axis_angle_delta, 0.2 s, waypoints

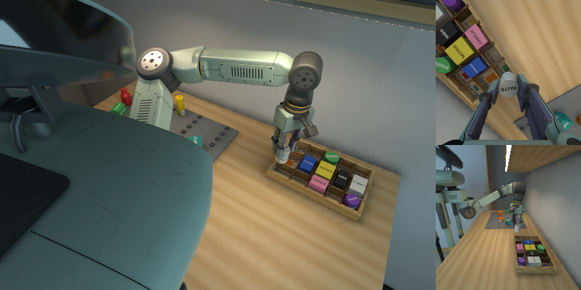R 578 -253 138, 0 1 -100, -67 75 1, 34. Base. Camera 27 -252 677, 66 24 -71, 35 -94 0

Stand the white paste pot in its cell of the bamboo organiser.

position: -0.4 -4.4 -0.3; rotation: -0.07 -0.03 -1.00 7.0; gripper: 2.4
base: 0.0 0.0 0.0
